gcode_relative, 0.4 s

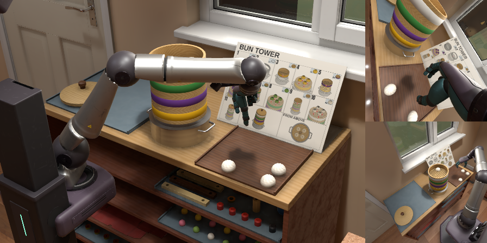R 433 -394 195, 7 -6 -100, 72 70 0, 60, tips 15 9 125, 24 84 125, 6 84 125, -10 40 66, -21 39 59. Base. Camera -808 -1115 1045, 68 52 -52, 59 -81 -5

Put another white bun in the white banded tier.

G91 G1 X-27.1 Y-64.6 Z-67.9 A0.0 B0.0 C0.0 S60.0
